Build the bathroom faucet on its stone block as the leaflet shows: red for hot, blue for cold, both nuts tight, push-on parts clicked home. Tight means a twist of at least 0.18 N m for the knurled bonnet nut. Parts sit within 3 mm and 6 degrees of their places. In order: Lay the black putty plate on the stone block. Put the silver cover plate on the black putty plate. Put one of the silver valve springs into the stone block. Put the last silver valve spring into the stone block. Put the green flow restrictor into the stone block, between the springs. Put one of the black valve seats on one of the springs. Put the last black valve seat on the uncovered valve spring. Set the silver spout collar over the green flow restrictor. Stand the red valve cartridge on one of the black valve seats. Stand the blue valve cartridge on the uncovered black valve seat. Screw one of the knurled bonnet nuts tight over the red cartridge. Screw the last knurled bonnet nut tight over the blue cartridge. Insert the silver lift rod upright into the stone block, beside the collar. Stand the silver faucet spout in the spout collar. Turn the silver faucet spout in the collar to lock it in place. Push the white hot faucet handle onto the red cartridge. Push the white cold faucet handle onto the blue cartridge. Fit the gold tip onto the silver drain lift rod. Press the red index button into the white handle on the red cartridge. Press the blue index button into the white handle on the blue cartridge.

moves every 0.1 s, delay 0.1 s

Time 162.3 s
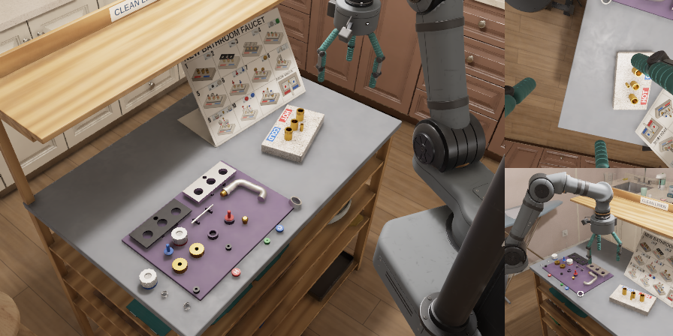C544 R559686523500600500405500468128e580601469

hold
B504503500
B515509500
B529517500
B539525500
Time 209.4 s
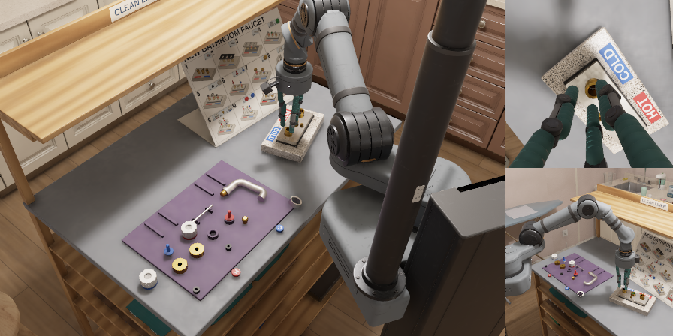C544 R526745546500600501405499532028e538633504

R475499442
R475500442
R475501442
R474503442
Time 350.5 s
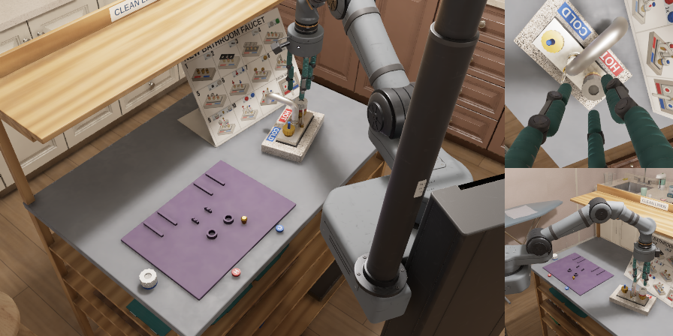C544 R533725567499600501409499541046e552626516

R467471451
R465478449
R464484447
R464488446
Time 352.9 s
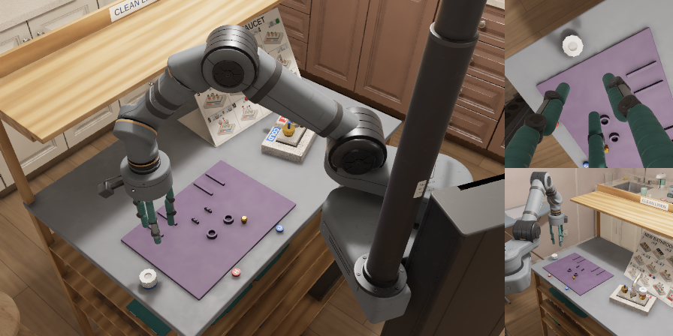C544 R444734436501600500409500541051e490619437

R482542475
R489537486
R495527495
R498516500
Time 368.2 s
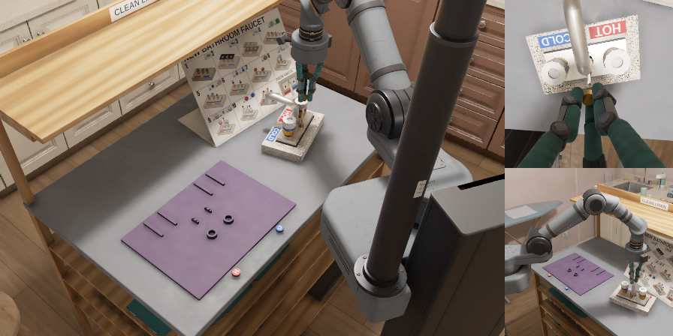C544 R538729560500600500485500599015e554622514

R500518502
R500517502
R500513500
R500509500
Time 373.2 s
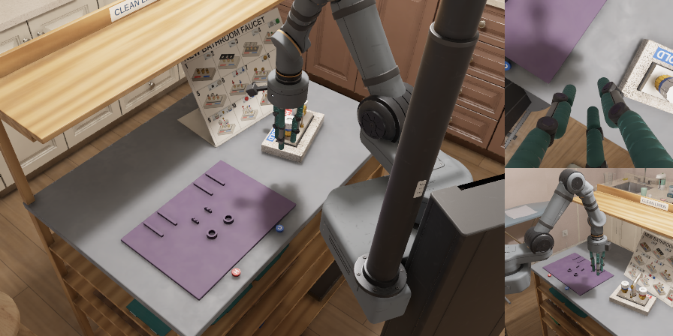C544 R518730507499600501430499571034e538604486

R479508441499481499500
R479509441499481500500
R479510441499481500500
R479511442499481500500e472507467
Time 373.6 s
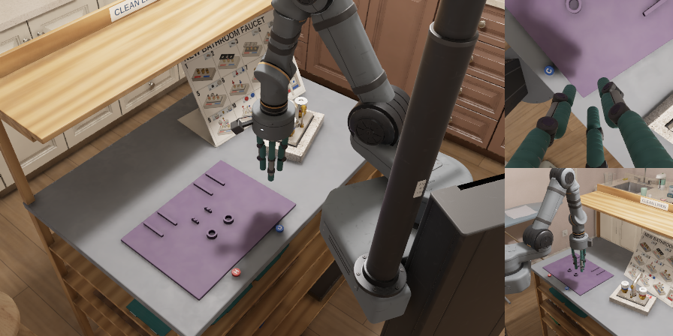C544 R510733484500600501414500551034e529603476

R479513442499481500500e475509464
R480514443499480500500e479513462
R479516443499480500500e484516461
R479519443499481500500e485520460
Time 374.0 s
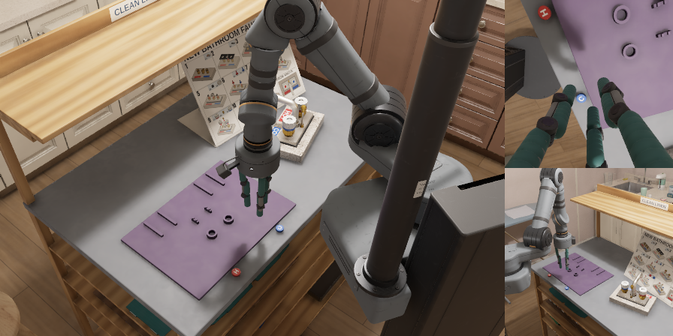C544 R500740456500600501402500520034e515609455

R481522443499481500500
R482525449499482501500
R483527458499484501500
R488526472499488501500
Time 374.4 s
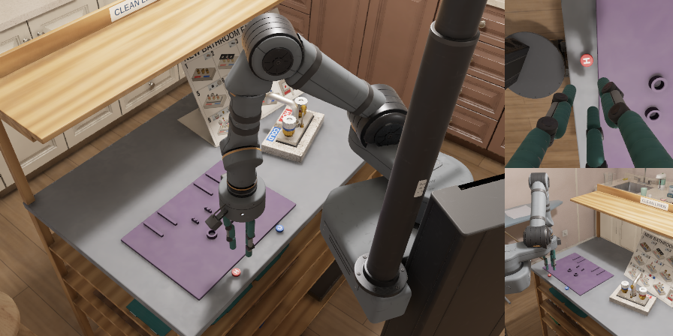C544 R492751434500600501400500493034e505619438

R495521485499492501500
R498514494499495501500
hold
hold
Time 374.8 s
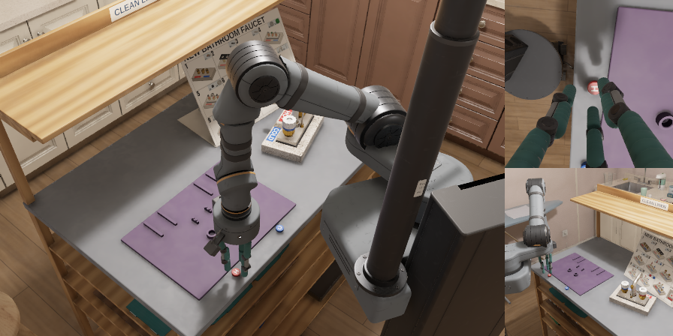C544 R491757430500600500401500485034e501625434

R500500501500500500500
hold
R501503501500499500504
R501507501500497500500
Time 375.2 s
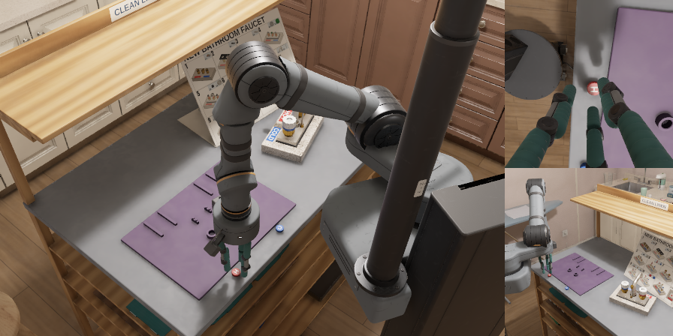C544 R491757430500600500401500485034e501625434

R502512501500494500500
R501515501500492500500
R501514501500493500500
R500511500500495500500
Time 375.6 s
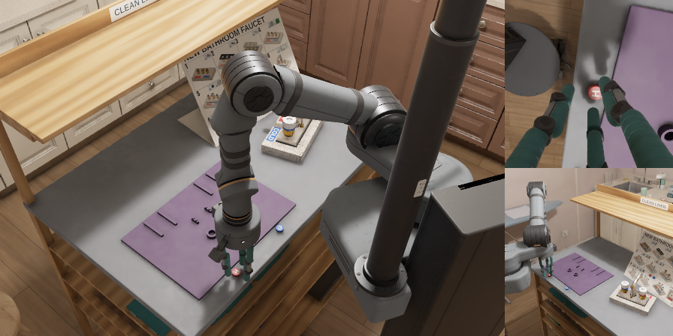C544 R491763431500600500403500474038e498631433

R500507500500497500476
R500503500
R500501500
hold
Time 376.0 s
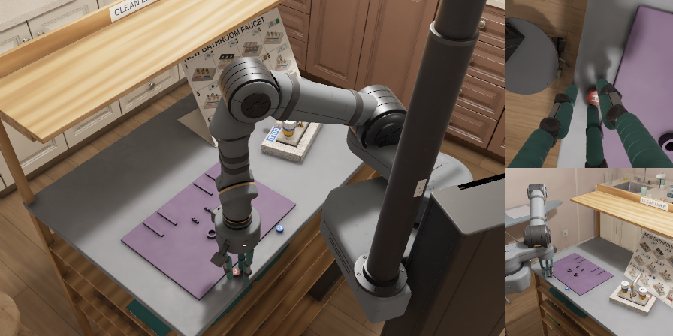C544 R491765431500600500404500472027e498633433

hold
hold
R500491500e507491502
R501480502500501500500e514482505
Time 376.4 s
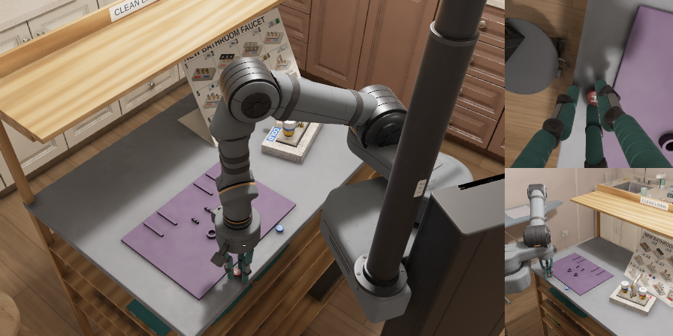C544 R492765431500600500404500472025e498633433

R504467510500503500500e523472514
R507459520500505500500
R512458535500506500500
R516462548500507499500
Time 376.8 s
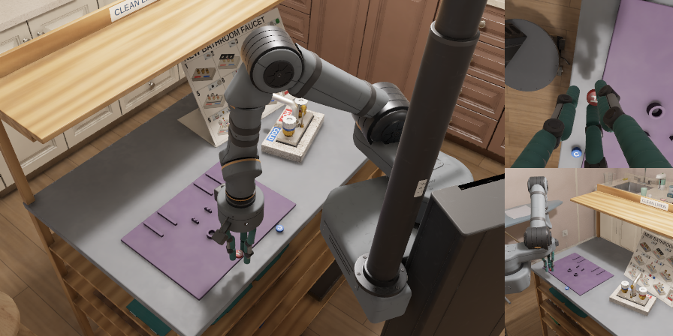C544 R494748439499600500402499478025e510617443

R519468557500508499500
R521474561500508499500
R521479563500508499500
R521482563501508499500
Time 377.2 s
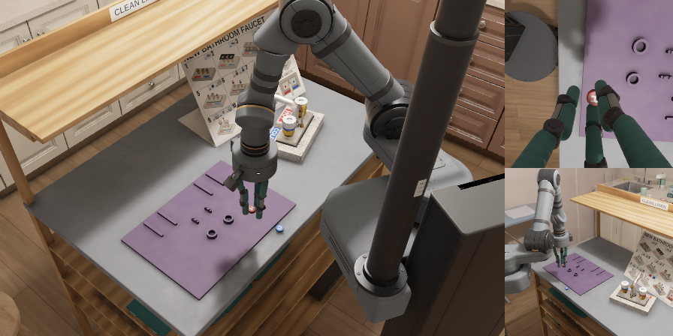C544 R502737461499600499401499488025e522609458

R520485564501508500500
R521488564501507500500
R521490565501507499500
R521491565501507499500
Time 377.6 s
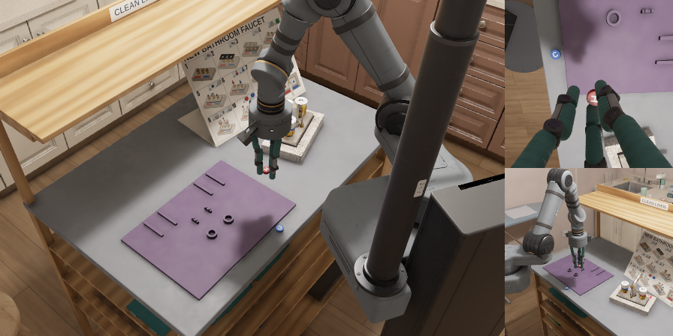C544 R511730488500600499400500499025e536605475

R521492565501508500500
R521494565501508500500
R521495565501507500500
R521497564501507500500
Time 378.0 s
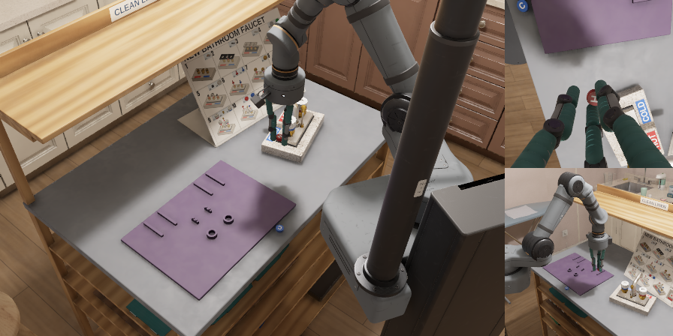C544 R520727516500600499401500510025e546607489

R521498565501508500500
R521500565501508500500
R521502565501507500500
R520504564502507500500
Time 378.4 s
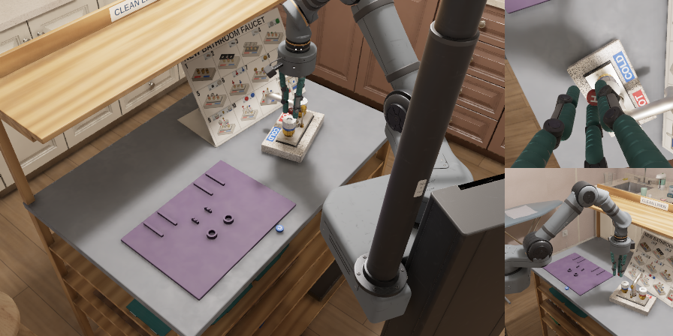C544 R529726544500600499402500522025e553614504

R518506558502507500500
R515509550502506500500
R510511535501504500500
R505511521501502500500
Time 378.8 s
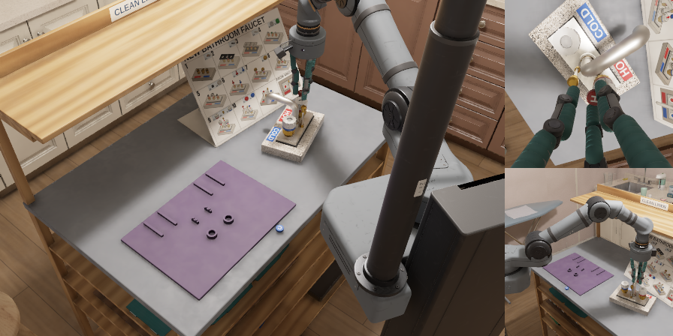C544 R537729568500600499405500531025e557628518

R500507509
hold
R498500500501500500500
hold
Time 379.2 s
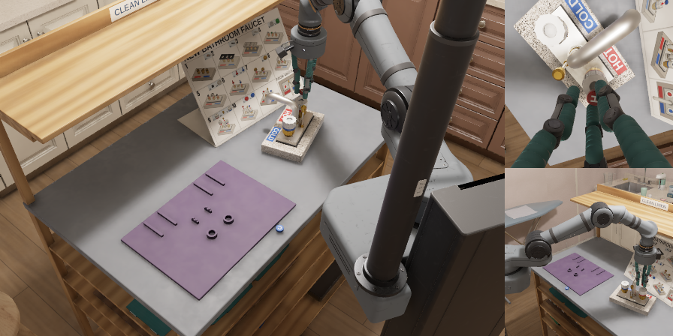C544 R538732571500600500405500532025e558634521

R500502500
R500507501
R500512502
R499514502
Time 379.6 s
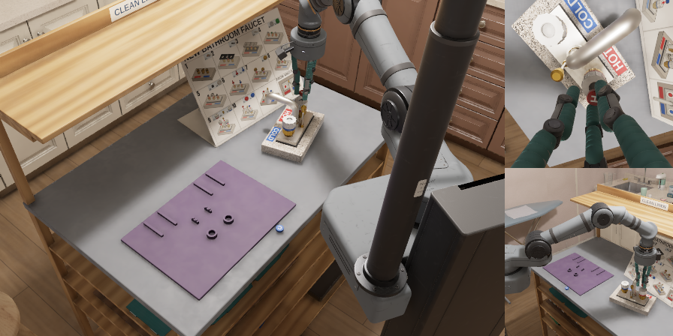C544 R538734572500600500405500532025e557635521

R499513501
R499510500
R500508500
hold
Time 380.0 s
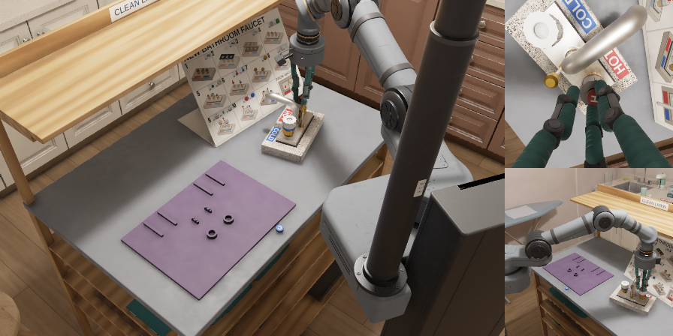C544 R538739572500600500405500532025e557638522

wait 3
R500501501500500500510
R500501501500500500508
hold
hold
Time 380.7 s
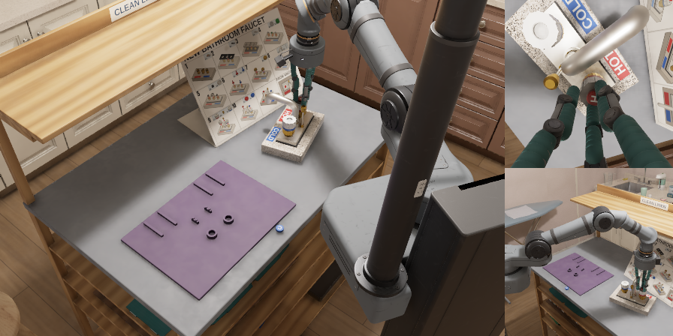C544 R538739572500600500405500532025e557639523

hold
hold
hold
hold
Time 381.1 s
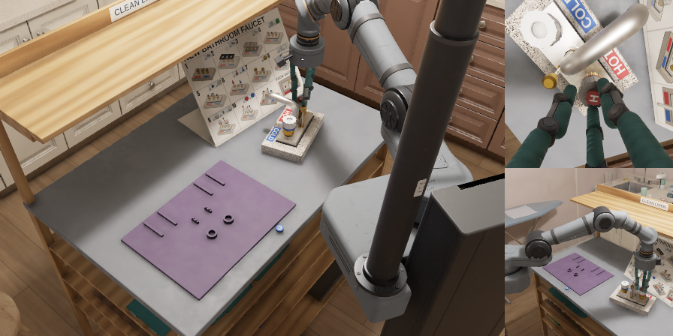C544 R538740572500600500405500532033e557639523

R500496499
R500490500
R500490502
R499496506
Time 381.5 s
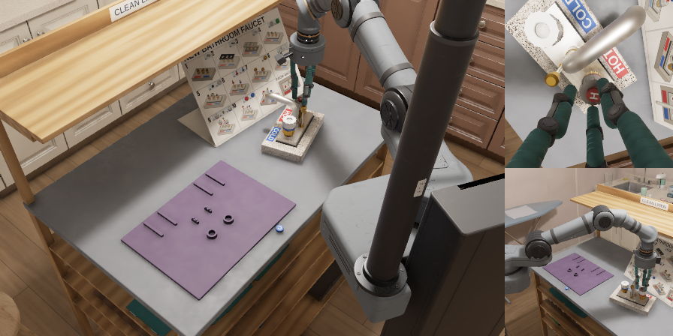C544 R538736572500600500405500532033e557638522

R498501507
hold
hold
hold
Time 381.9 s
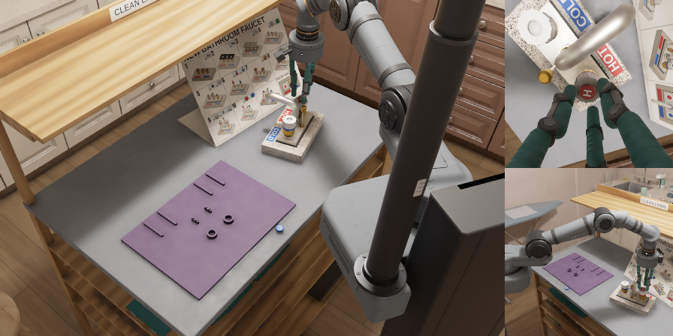C544 R537737574500600500405500532033e556640523

R500500500500500500474
hold
hold
hold
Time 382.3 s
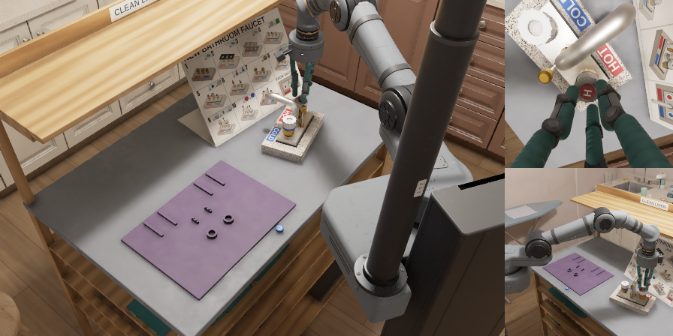C544 R537737574500600500405500532019e556641523

hold
hold
hold
hold
R500502500
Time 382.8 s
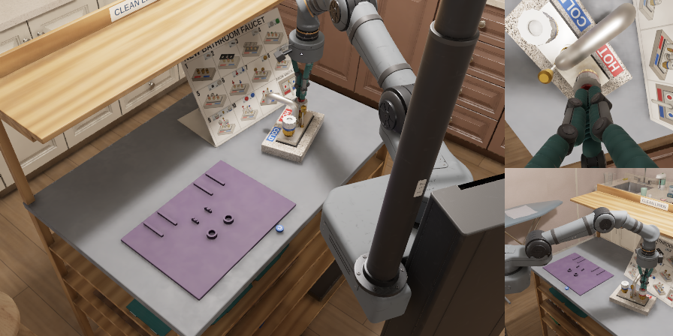C544 R537737574500600500405500532004e556640523

R500507500
R500508500
R500505500
hold
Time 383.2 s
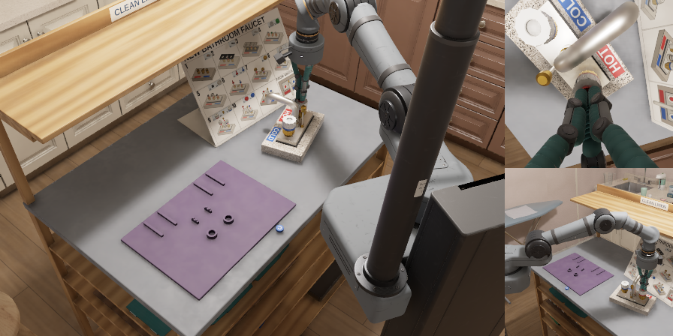C544 R537739574500600500405500532003e556642524

R500503500500500500497
hold
hold
hold
